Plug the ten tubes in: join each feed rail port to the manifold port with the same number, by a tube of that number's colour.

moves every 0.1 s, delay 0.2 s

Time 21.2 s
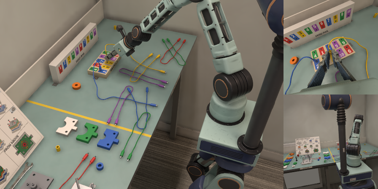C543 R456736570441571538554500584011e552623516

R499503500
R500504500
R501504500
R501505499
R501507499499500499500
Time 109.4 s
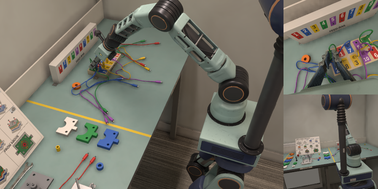C543 R437740557449581527547500588011e518631485

hold
hold
R501524499497499496500
R501518499498499497500
R501511499499500498500
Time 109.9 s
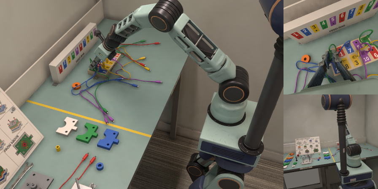C543 R437740557449582527547500588011e518631485

R500505500499500499500
R500501500500500500500e498500497
R500500500e498500497
hold
hold
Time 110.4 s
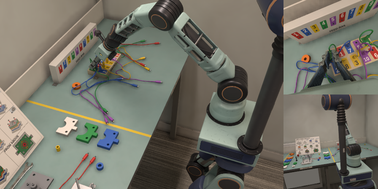C543 R437740557448581527546500589011e518631484

R500499500500500500511
hold
hold
hold
R501497501
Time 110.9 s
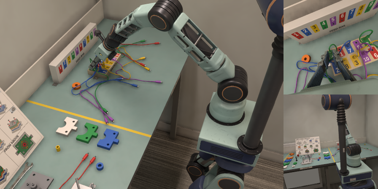C543 R437740557449581527546500589022e518630484

R501490500
R503479499
R504466497501499499500
R506453496503497496500
R506444495505493493500
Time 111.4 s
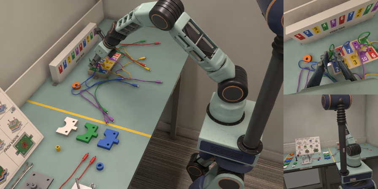C543 R438733557449581527546500589022e521627480

R506446488507490490500e509488470
R504454475509488486500e507491464
R501469459510486484500e507494462
R498485448510485484500e506498461
R497496442509485484500e503501460
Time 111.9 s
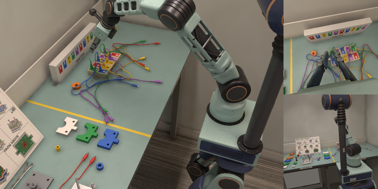C543 R441706548459586530529481594022e527620463

R497502440508485483500e501504462
R497506440507485483500e500507465
R497508439507484483500e499510467
R497508440506484483500e498511471
R496509440505484483500e496513474
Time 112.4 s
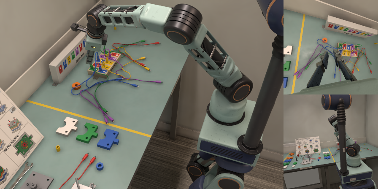C543 R441705517476591535493462592022e529622443

R497512441504484483500e494515476
R498514441504484483500
R499515442503484482500
R499516443502485482500
R499519443501484482500
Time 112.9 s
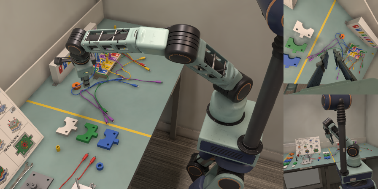C543 R440711484494592540453462580022e526630430

R499520443501484483500e485527483
R500521444500485483526e483531484
R500524444499485482500
R500526446499486483500
R501528447499488485500
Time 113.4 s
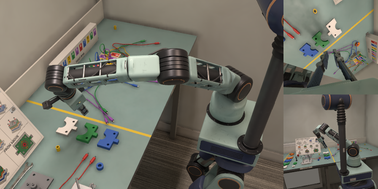C543 R441721453512589543422481560027e517646422

R502529451498491489500
R501530459498495494500
R501526472499498498500
R500521484
R500512494499500500500
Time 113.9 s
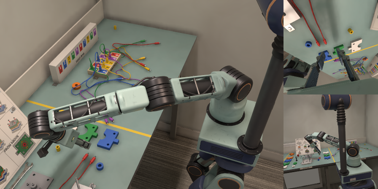C543 R442737427523586546411499545048e510666418

R500505499
hold
hold
hold
hold
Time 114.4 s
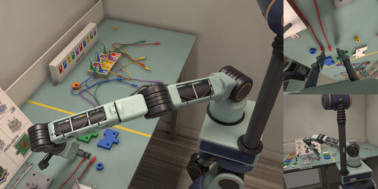C543 R442741424523586545411500545048e509668418

hold
R499499500
hold
R500500500
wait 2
R502504501500500500474
R504509502
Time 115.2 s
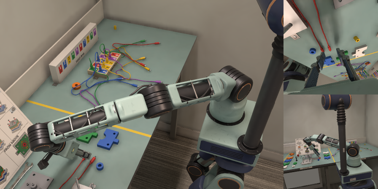C543 R442741424523586545411500545048e509668418

R503513501500499500500
R502516501
R501514501
R500509500
hold
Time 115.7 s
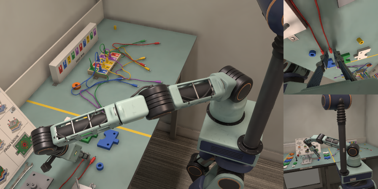C543 R443747425523586545411500545022e510668416

hold
R500501500
hold
R499501500500500500478
hold
R500500500
hold
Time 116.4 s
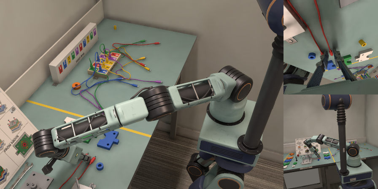C543 R443748425523586545410500545020e510669416

hold
hold
hold
hold
R500493500e502499498
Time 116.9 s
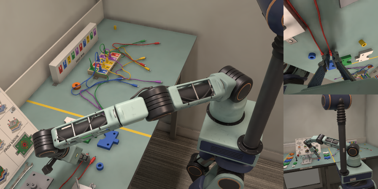C543 R443748425523586545410500545011e510669416

R500483501500499500500
R501470500499497500500
R501458501499495500500
R502447502499491500500
R502440503498488500500
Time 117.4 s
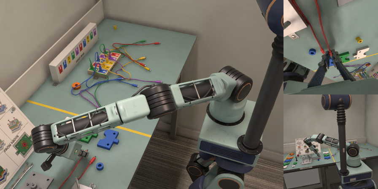C543 R443739425521587545409500542011e513661416

R503437503498485500500e522461502
R504438504499483500500e524463502
R504438504499481500500e525464505
R505438504499480500500
R506438504500479500500
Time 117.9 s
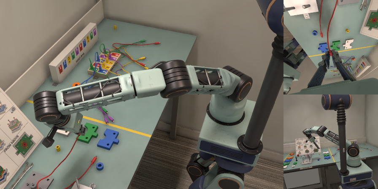C543 R444709427509588546402501519011e523644417

R508440503501479499500
R509440503502479499500
R509440503503479500500
R511440503504479500500
R512440502505479500500e524481511
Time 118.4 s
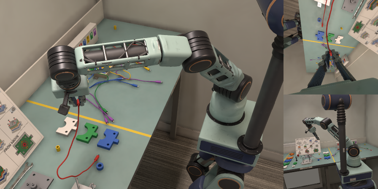C543 R448672429489588546403501475011e540623426

R512440502505478500500e523483510
R512442502506479500500
R511450503507482500500
R509458502506484500500
R506470500504489500500
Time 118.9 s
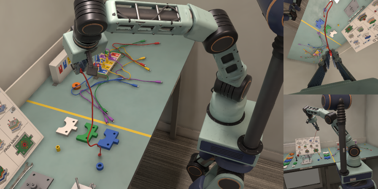C543 R455639430470584545421504439011e551614432

R504481500503494500500
R501492500502497500500
hold
hold
hold
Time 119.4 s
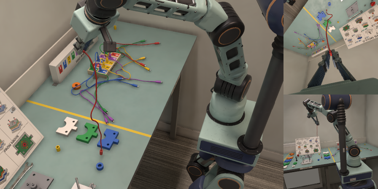C543 R458627431462581545431508428011e553612434

hold
B500496500
B500491500
B500486500
B500481500
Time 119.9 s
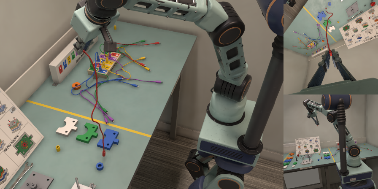C543 R458628431463581545431508428011e554612436

B500477500
B500473500
B500469500
B500466500
B500465500
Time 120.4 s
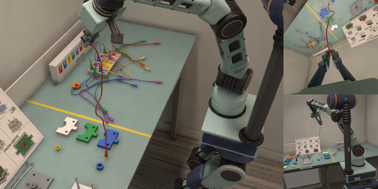C543 R462628443462581545431508428011e559612448

B500464500
B500464501
B500465501
B500466500
B500468500
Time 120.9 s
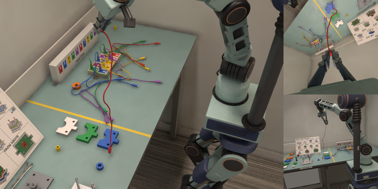C543 R469627461462581545431508428011e566612466

B500471500
B500475500
B500479500
B500483500
B500488500
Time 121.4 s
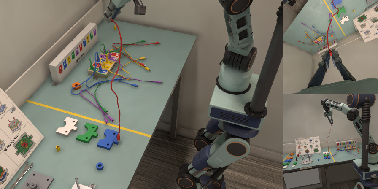C543 R475627476462581545431508428011e571612481

B500494500
hold
hold
hold
hold
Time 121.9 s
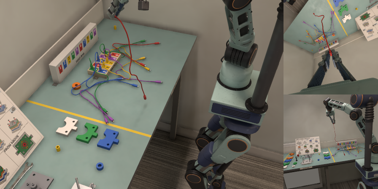C543 R477628480462581545431508428011e572612484

hold
R502502505499500498500
R504505512499500496500
R505511524498499493500
R506517533496499491500
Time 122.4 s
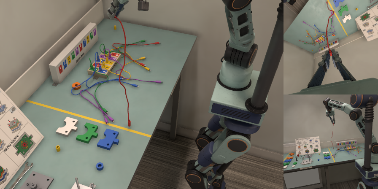C543 R477628481464582545431509428011e573611485

R504525541495498490500
R501532545496497489500
R495536543497496490500
R490540540497495492500
R485542536498495494500
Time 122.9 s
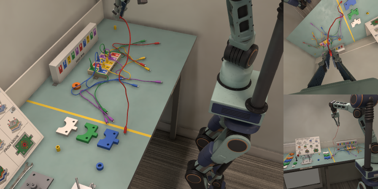C543 R478641502478590538436516424011e574608496

R482542534498495496500
R477543530499494497500e484506500
R472544527500494499500e480509497
R468543522501494501500e477511497
R465543518502494502500
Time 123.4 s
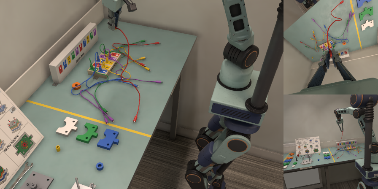C543 R468664520484593533446519418011e565611498

R461542513503494503500
R459541509503494504500
R459541507504494505500
R460540507505493505500
R461542507505493505500
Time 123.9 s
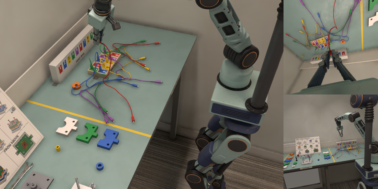C543 R450686528478591534454521414011e553618496

R462545507506493505500e474525492
R466548506507493505500e476526489
R470548504507493504500e477527490
R471549506506494503500e475531494
R471549508504496502500e474535499
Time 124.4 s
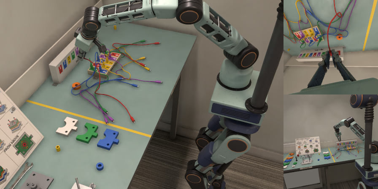C543 R428713533466585540463527411011e535634492

R471541508502497502500e474535505
R471529508e477534509
R476516506e482527511
R483507504
R492501502
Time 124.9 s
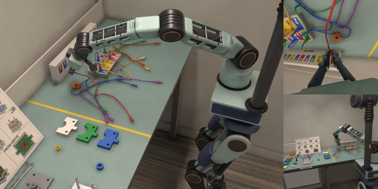C543 R413734538463582543467531411011e522652495

hold
hold
hold
hold
hold
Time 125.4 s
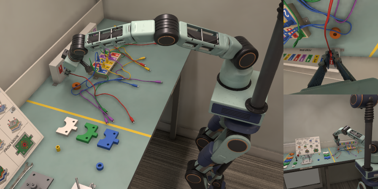C543 R410735538462582542467531411011e521654497

R498500501
R497500502
R496500502
R495500502
R495500501
R496500501
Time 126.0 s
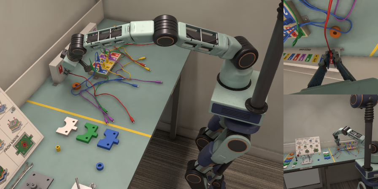C543 R409735539462582542467531411011e520656498

R497500501
R497500502
R496500502
R496500502500500501500
R495499502
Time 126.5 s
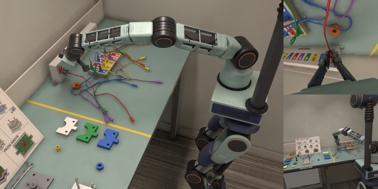C543 R407735540462582542467531411011e519658499

R495499502501499502500
hold
hold
R491498503
R487497504501499503500
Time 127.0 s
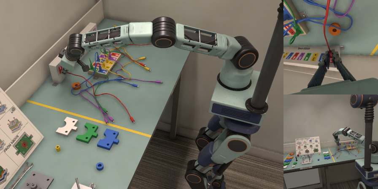C543 R407735540461582543467531411011e518658499

R485497505
R484496506502498504500
R486497505
R485497505
R485498505
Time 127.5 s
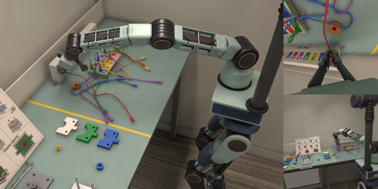C543 R405735541462582543467531411011e517661501

R486499506
hold
hold
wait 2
R490499504501499503500
R494499501500500502500
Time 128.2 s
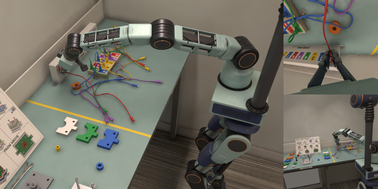C543 R405735541462582543467531411011e517662501

R498500500500500501500
R500500499500500500500
R501500499
hold
hold
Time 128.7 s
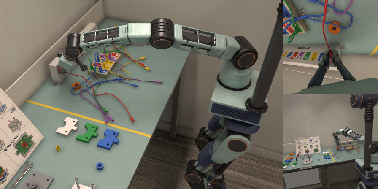C543 R405735541462582543467531411011e517660501

R501500499499500500511
hold
hold
hold
R500499500
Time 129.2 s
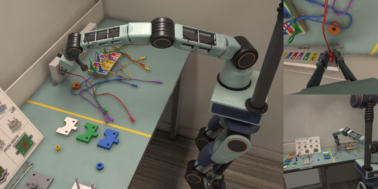C543 R406735540462582542467530411022e518660501

R502494497
R506488494500501500500
R512479488497504501500
R516471484493508502500
R519469483487516503500
R521471483481524504500e510481501
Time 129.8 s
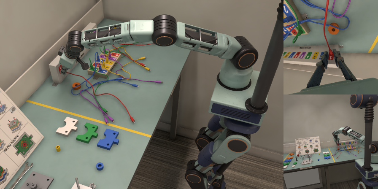C543 R409728536463583541463527411022e522651498

R520476485478529504500
R520479485478532503500
R521483487478534501500
R522486486479534500500
R523490486480534499500
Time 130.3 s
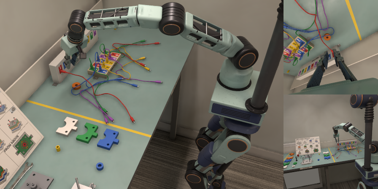C543 R420714528473593525423495437022e526643501

R524494485481535497500
R524497485482534495500
R523499484483535494500
R524502484485535492500e502497500
R524504484486535491500e501497499
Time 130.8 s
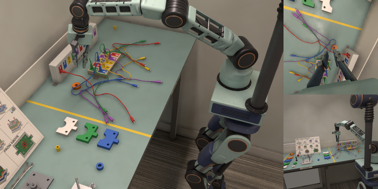C543 R433710520487599502401487501022e529638504

R523505483486535489500e501498502
R523506484487535487500e500500503
R523508484488534486500e499501502
R522509483489534485500e500500501
R522509483490534483500
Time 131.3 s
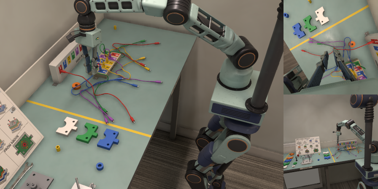C543 R446712511502598480423514563022e530637504

R523509484491533481500
R522510484493532479500
R522510484494531478500
R523512484494531477500
R522511484495530476500e496506498
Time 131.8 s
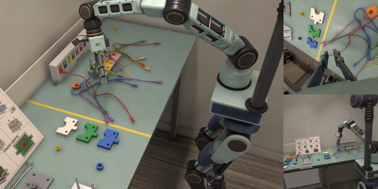C543 R459717502516590459485543589022e530637505

R522512484496529474500e494508497
R522513483497528473527e494509497
R522514483497527472500e493510498
R522514483498526471500e493511498
R523516483499523470500e493512497
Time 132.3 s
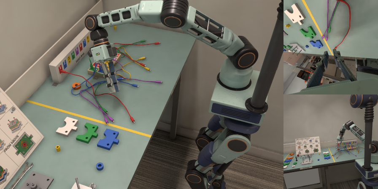C543 R471724493528575440554539575024e527641503

R525520482500520471500e493513495
R524525482500515478500e494511492
R520527484500509486500
R513523490500504493500
R506518496
